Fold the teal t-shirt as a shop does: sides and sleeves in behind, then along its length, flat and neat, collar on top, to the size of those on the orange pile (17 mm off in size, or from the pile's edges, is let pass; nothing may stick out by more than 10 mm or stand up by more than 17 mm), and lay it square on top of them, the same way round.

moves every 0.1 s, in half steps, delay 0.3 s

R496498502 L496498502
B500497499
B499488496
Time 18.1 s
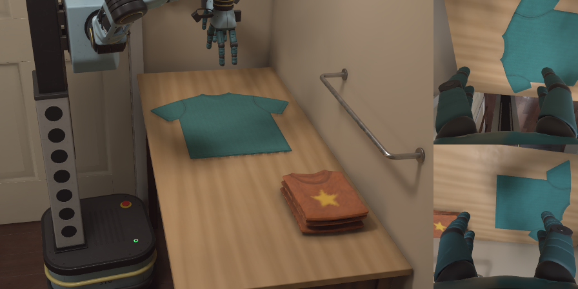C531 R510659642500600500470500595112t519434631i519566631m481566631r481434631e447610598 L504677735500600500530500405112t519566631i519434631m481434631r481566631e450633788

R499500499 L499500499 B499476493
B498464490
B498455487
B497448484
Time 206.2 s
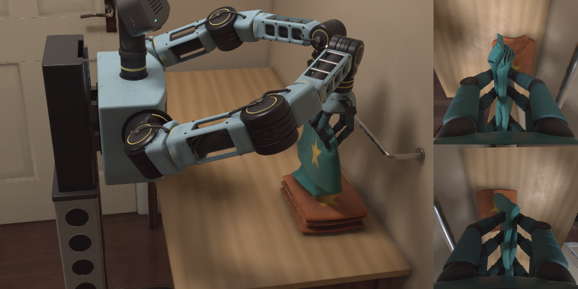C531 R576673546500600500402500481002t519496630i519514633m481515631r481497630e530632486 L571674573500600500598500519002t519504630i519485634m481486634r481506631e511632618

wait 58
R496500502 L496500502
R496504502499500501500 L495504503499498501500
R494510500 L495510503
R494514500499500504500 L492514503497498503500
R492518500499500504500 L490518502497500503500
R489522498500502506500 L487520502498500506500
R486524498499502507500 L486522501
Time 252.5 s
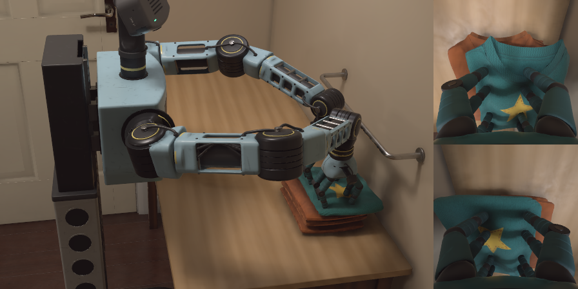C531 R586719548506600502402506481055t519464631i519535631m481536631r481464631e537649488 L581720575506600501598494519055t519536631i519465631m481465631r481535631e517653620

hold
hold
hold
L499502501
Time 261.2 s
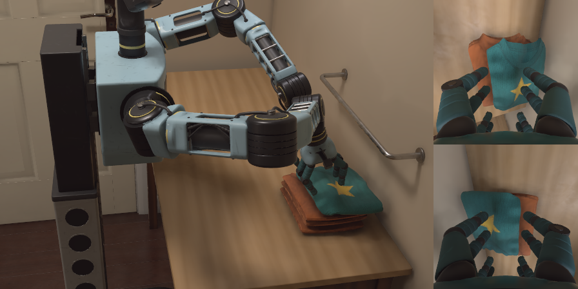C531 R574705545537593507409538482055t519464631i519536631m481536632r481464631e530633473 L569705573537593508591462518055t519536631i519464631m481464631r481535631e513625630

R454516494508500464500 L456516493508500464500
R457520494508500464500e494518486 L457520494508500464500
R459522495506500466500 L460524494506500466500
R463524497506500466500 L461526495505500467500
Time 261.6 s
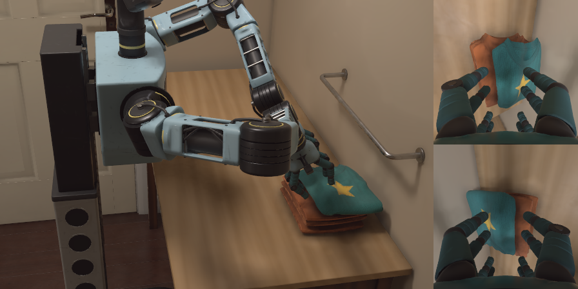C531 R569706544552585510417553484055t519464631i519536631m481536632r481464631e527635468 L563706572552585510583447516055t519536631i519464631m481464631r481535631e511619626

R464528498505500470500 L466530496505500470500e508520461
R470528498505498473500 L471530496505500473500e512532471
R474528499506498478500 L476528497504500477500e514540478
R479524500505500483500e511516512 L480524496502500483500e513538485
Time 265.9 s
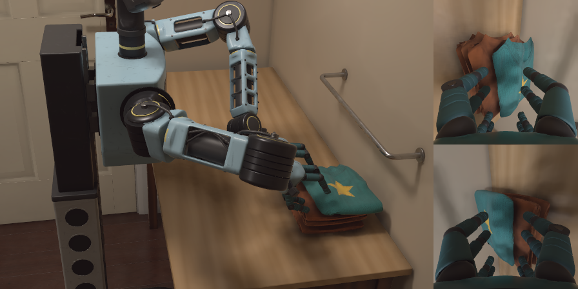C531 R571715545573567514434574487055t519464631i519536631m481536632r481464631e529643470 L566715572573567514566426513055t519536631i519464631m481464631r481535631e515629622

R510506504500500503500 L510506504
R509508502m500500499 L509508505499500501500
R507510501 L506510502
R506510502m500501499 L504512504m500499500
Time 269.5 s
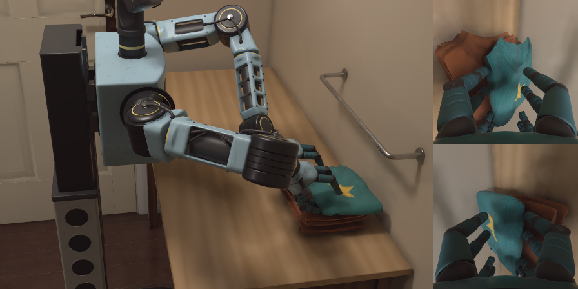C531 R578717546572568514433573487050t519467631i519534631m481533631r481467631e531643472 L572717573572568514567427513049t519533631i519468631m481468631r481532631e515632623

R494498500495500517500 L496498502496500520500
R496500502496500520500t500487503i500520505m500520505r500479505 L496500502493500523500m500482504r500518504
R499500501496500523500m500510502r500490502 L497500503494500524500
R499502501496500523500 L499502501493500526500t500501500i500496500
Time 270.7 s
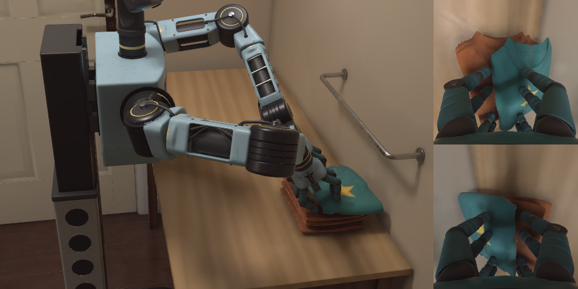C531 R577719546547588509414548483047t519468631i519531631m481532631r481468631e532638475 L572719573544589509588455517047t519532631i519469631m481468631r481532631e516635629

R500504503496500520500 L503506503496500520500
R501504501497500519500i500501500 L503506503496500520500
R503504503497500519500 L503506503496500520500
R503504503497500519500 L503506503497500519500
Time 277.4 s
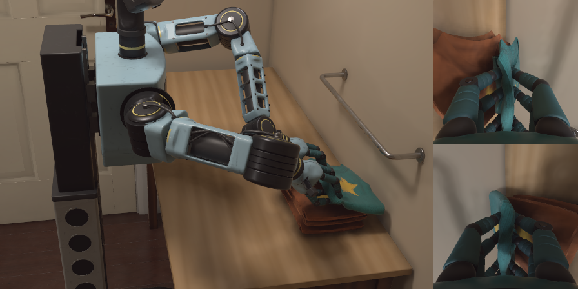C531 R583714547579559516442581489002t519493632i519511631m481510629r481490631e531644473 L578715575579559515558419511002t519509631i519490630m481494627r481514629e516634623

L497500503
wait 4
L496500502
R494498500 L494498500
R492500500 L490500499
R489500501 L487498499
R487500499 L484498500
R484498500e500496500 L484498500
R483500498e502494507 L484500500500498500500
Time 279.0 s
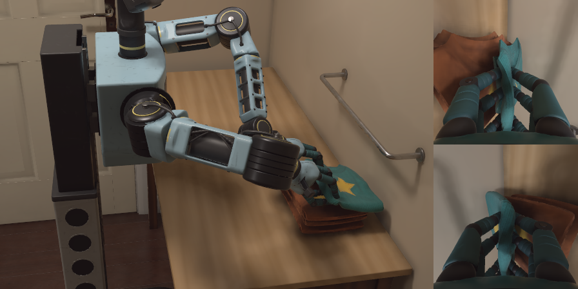C531 R581715547579559516442581489002t519493632i519511631m481510629r481490631e531643473 L575715574579559516558419511002t519509631i519490630m481494627r481514629e516633622

R484500500e507470519 L483500498
R484502500e509468526 L483502498
R484502500e509466529 L484502500
R483504498e507464528 L484504500
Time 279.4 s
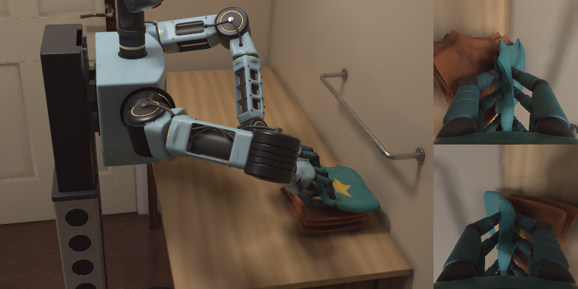C531 R578715546580558516443581489002t519493632i519511631m481510629r481490631e532640474 L573715573579559516558419512002t519509631i519490630m481494627r481514629e516634622

R483504498e507466531 L484504500
R484504500e508466534 L484504500
R487502499e506468532 L484504500
R489502498e504474528 L487504499
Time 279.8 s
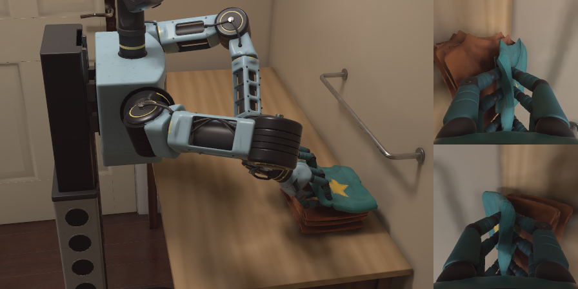C531 R576716546580558516443581489002t519493632i519511631m481510629r481490631e533635479 L571716573579559516558419512002t519509631i519490630m481494627r481514629e516634622

Re503482521 L490502499
R493500499
hold
hold
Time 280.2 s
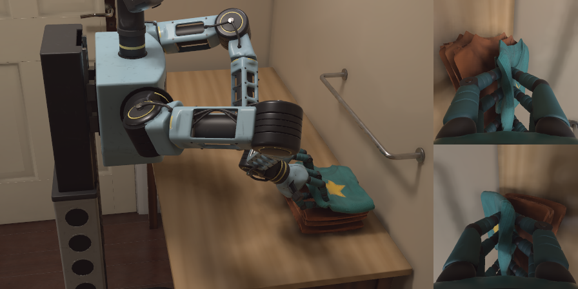C531 R574716546580558516443581489002t519493632i519511631m481510629r481490631e534630483 L569717573579559516558419512002t519509631i519490630m481494627r481514629e516634621

hold
R496500502499500501500t500526484i500465477m500471482r500535475 L497500503t500476486i500533478m500524485r500471483
R494502500t500515491i500476486m500481490r500524485e500510492 L496500502t500486492i500522487m500514492r500480490
R494502500500500503500t500492498i500501498m500504500r500498497e498516485 L496500502499502501500t500507499i500497498m500491502r500501499
R494502500500500503500t500478500i500520501m500521503r500479500e498520482 L496500502t500522500i500479501m500475504r500517502
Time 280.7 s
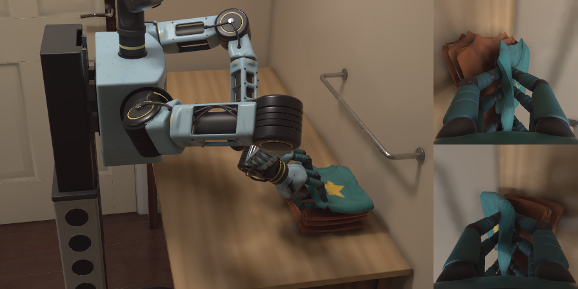C531 R574717545580559515442581489002t519493632i519511631m481510629r481490631e534630484 L568717573579559516558419512002t519509631i519490630m481494627r481514629e516634621

R494500500500500503500t500475500i500524501m500524502r500476500e498518482 L496500502t500524500i500475501m500472503r500520501
Rt500478500i500524501m500524501r500477500e498516485 L496500502499500501500t500520500i500477501m500476502r500520501
R496498502500500503500t500491500i500511500m500511500r500489500e496516483 Lt500507500i500489500m500489500r500510500
R496498502499500504500t500498500i500504500m500504500r500497500e496516483 L494498500499500504500i500496500m500496500r500503500
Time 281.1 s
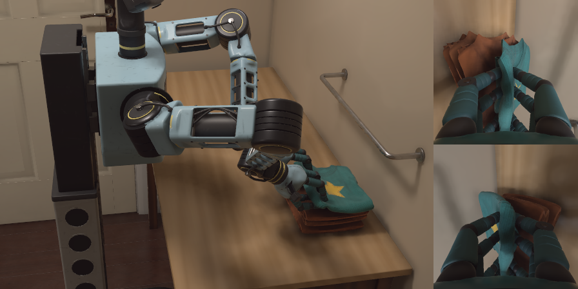C531 R573717545578560515441580488032t519475631i519523631m481524631r481476631e533632481 L568717573579560515559420511033t519526631i519477631m481476630r481524631e516634622

R496500502i500502500r500501500e496518483 Lm500498501
R494498500t500501500e496516483 L494498500499500504500i500498501
R493498499499500501500i500501500e496516486 L492498500i500499500
R490498499e496514483 L490498499
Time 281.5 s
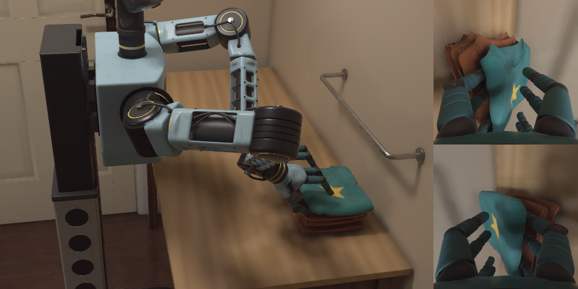C531 R573717545577562515440579488051t519466631i519533631m481533631r481466631e533634479 L568717573578561515560421512050t519534631i519467631m481467631r481534631e516634622

R487496499500500503500e493518481 L487498499500500503500
R486496498e493516481 L484498500
R483496498500500503500i500499500m500499500e493516483 L482496500499500504500
R479496497m500499500e493516483 L479496497
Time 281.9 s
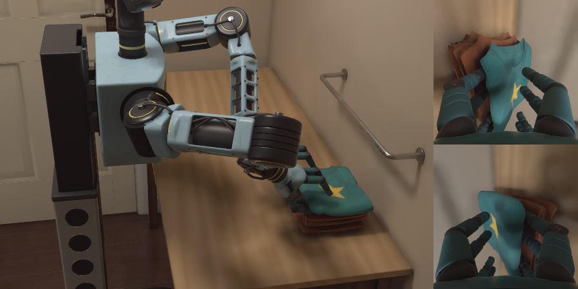C531 R572717545577563515439578488051t519466631i519533631m481533631r481466631e532637476 L567717572577562515561422512050t519534631i519467631m481467631r481534631e516633622

R476498497500500503500e492520482 L476496497
R474498496499500504500e492516482 L474498496499500501500
R474498496e492518482 L474498496500500503500m500500499
R474496496e492518485 L474498496500500503500
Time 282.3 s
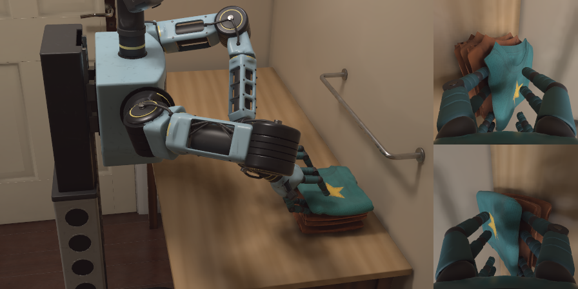C531 R570716545576564515438577488050t519467631i519533631m481533631r481466631e531639473 L564716572576563515562423512051t519534631i519467631m481467631r481534631e516633623

R473496497499500501500 L473496497500500503500
R473496497499500501500 L473496497
R476496497500500503500 L476496497500500503500
R477496499 L477496499499500504500
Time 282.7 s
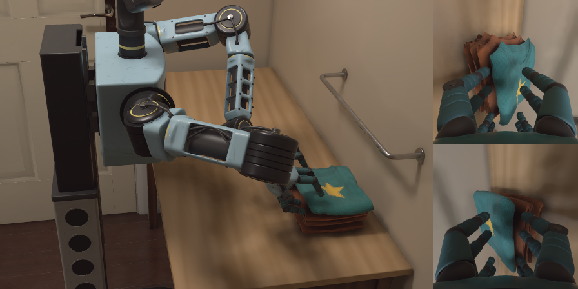C531 R566716544575565514436576487050t519467631i519533631m481533631r481466631e530642470 L560716571575565514563424513051t519534631i519467631m481467631r481534631e515632622

R480496498500500503500 L480496498
R483496498 L484496500
R489496501499500501500
R493496502499500501500
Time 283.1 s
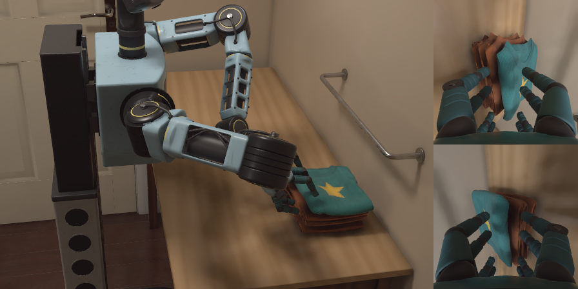C531 R562716543574566514435575487050t519467631i519533631m481533631r481466631e529642469 L556716570574566514565425513051t519534631i519467631m481467630r481534631e515632622

R496498502
L497498500
hold
hold
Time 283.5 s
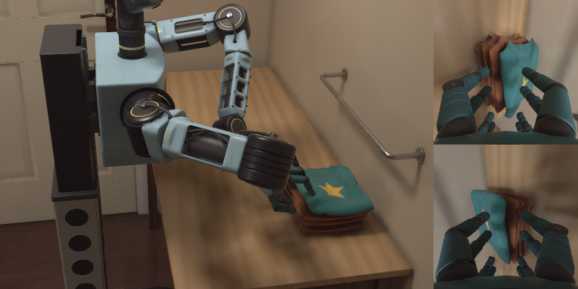C531 R561715543573567514434574487050t519467631i519533631m481533631r481466631e529642469 L555716570573566514565425513051t519534631i519467631m481467630r481534631e515632622

hold
R499494501499500501500t500494500i500506500m500506500r500494500 L499494501500500503500t500506500i500494500m500493500r500506500
R501488501499500504500t500482500i500518500m500518500r500482500 L500488503498500506500t500518500i500482500m500481500r500518500
R504478501498500509500t500479500i500522500m500522500r500479500 L503480503496500510500t500521500i500479500m500478500r500521500
R506472502497500513500r500483500 L504472504497500513500i500483500m500483500r500517500
R510464504497500519500 L507466504497500519500
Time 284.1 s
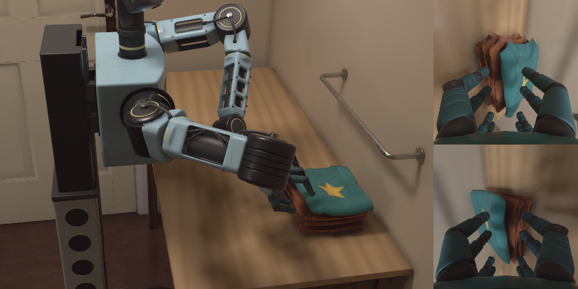C531 R561715543573567514434574487055t519464631i519535631m481535631r481464631e529641469 L555715570573567514566426513056t519536631i519464631m481464631r481536631e515631623

R513460503497500521500 L513460503496500523500
R517460505496500526500e488460495 L516460503496500526500
R519462506495500527500e493460505 L519462503493500529500
R523464507495500530500 L522464506492500530500
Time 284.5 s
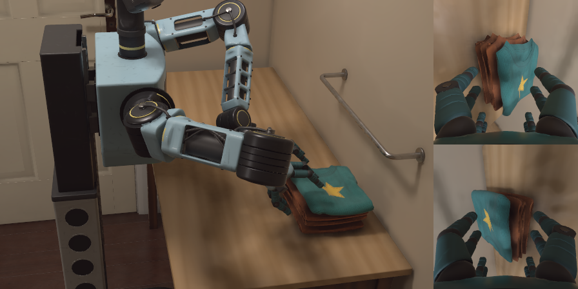C531 R562711543566574513428567486093t519445631i519555631m481555631r481445631e527637467 L557710570566574513572432514094t519555631i519445631m481445631r481555631e514628627

R525466508493500532500 L526466507492500533500
R529468510494500534500 L530468508494500534500
R532470509494500534500 L535472509494500534500
R536472511494500537500 L537476509492500536500
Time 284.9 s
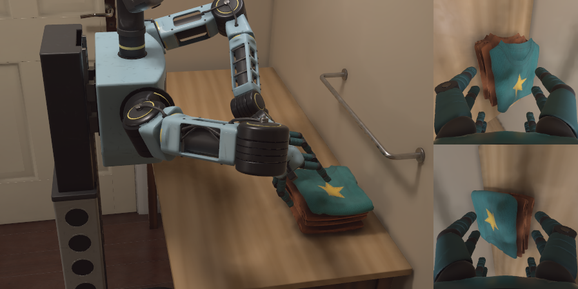C531 R566705543554584510418555484094t519445631i519555631m481555631r481445631e526632468 L560705571553584510582446516094t519555631i519445631m481444631r481555631e513627633

R539474510494500537500 L539478510492500536500
R539478510494500537500 L540480509492500536500
R539482510494500537500 L539484510492500536500
R539486510495500536500 L540486509492500536500
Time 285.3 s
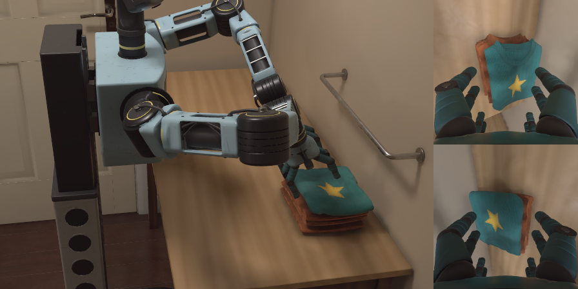C531 R570702544539592507410539482094t519445631i519555631m481555631r481445631e527629472 L565702572538592508590461518094t519555631i519445631m481444631r481555631e514629634

R539488510494500534500 L539488508491500535500
R536490511495500530500 L536492508492500530500
R530492508495500527500 L530494508493500526500
R523494507497500521500 L523496507496500520500
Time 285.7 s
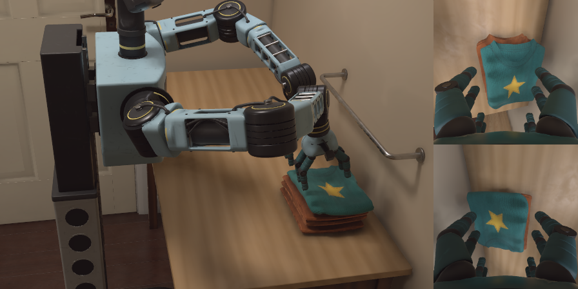C531 R577700546519598503404520481094t519445631i519555631m481555631r481445631e531629479 L571699573519598504596481519094t519555631i519445631m481444631r481555631e515634631

R516496506498500514500 L519496506497500516500
R509498505500500508500
hold
hold
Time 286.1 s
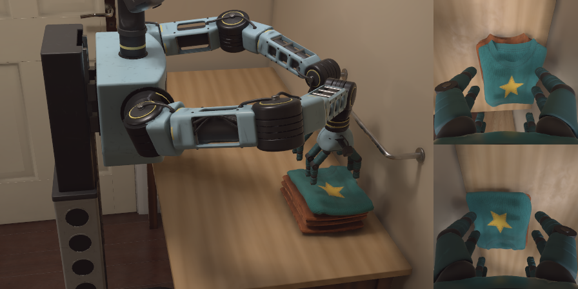C531 R581699547505600501402505481094t519445631i519555631m481555631r481445631e535631486 L576699574504600501598496520094t519555631i519445631m481444631r481555631e517638624

hold
hold
L496500507496500499500t500506500i500494500m500495500r500505500
L494500513491500498500t500510500i500489500m500489500r500511500
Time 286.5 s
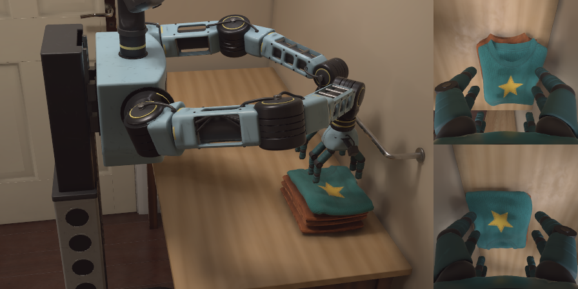C531 R582699547502600501402502481094t519445631i519555631m481555631r481445631e535631487 L577699574501600500598499520094t519555631i519445631m481444631r481555631e517639623

L490500523486500498500t500510500m500490500
L488500532481500497500
L485500541474502496500t500502500
L484502545470502495500
L483504549464502495500
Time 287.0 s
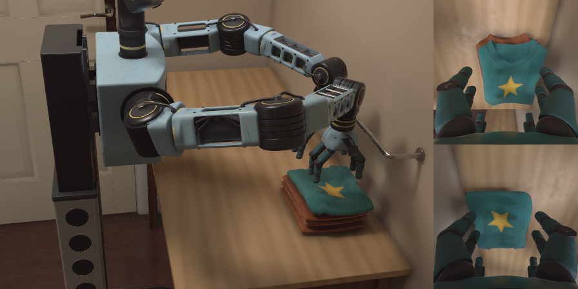C531 R582699547502600501402502481094t519445631i519555631m481555631r481445631e535631486 L576699577502600494598499520112t519566631i519434631m481434631r481566631e516639630

L483504552463500494500
L483504552463500494500
L485506553463500494500
L487506550461500495500
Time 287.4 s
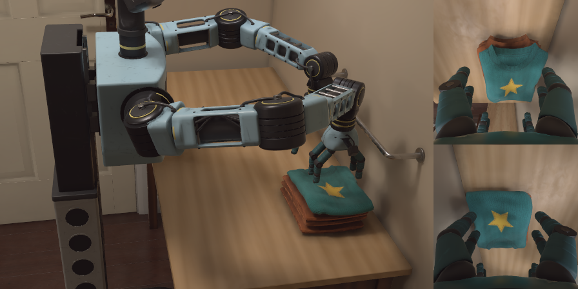C531 R582699547502600501402502481094t519445631i519555631m481555631r481445631e535631486 L575699582505598480598499519112t519566631i519434631m481434631r481566631e513641646

L487510550460500494500
L489512549460500494500
L489516546460500494500
L490518545460500494500
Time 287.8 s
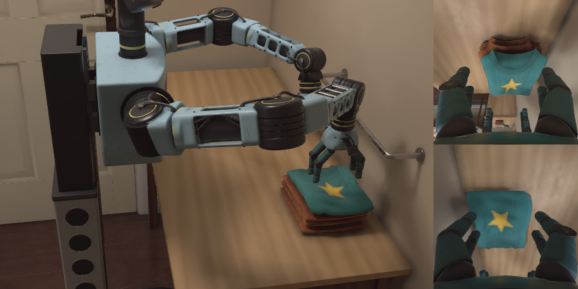C531 R582699547502600501402502481094t519445631i519555631m481555631r481445631e535631486 L573700591509590458598499519112t519566631i519434631m481434631r481566631e506646660

L490522545458500493500
L493526544460500491500
L493530544460500491500
L494532543460500491500
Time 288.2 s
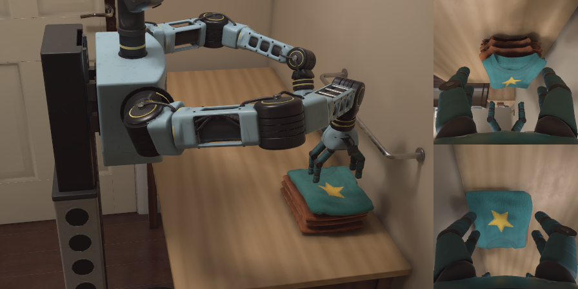C531 R582699547502600501402502481094t519445631i519555631m481555631r481445631e535631486 L571703597511580442598500519112t519566631i519434631m481434631r481566631e499654669

L494534540458500493500
L497532537461500492500
L496530531467500492500
L497524524473498495500
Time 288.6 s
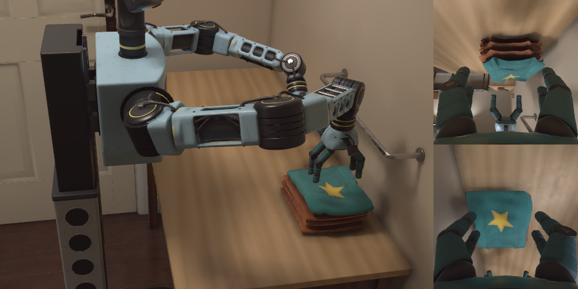C531 R582699547502600501402502481094t519445631i519555631m481555631r481445631e535631486 L571708604515563424598500519112t519566631i519434631m481434631r481566631e492663674

L497518519480498496500
hold
hold
hold
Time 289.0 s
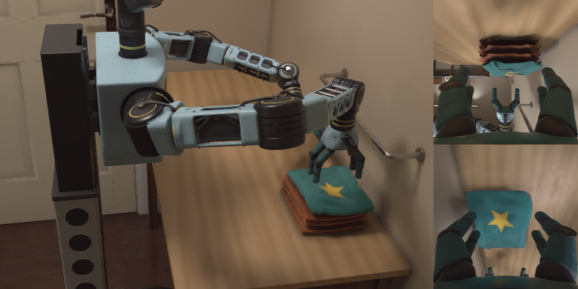C531 R582699548502600501402502481094t519445631i519555631m481555631r481445631e535631486 L570711608516550415598500519112t519566631i519434631m481434631r481566631e488670675

hold
L499500499
hold
Rt500506500i500494500m500494500r500505500
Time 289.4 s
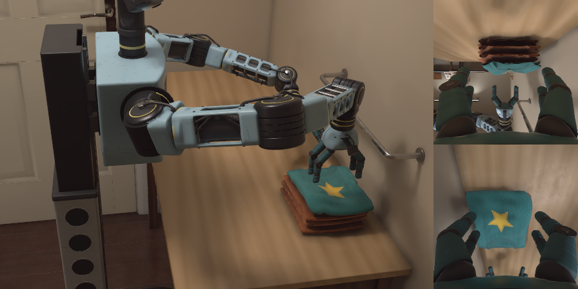C531 R582699547502600501402502481094t519445631i519555631m481555631r481445631e535631486 L571712609517547413598500519112t519566631i519434631m481434631r481566631e488671675

R497500497t500512500i500488500m500488500r500511500
R496502499499500501500t500512500i500488500m500488500r500511500
R491504498t500511500i500488500m500488500r500511500
R490506499t500512500i500488500m500488500r500511500
R487510497t500512500i500488500m500488500r500511500
R487512497t500512500i500488500m500488500r500511500
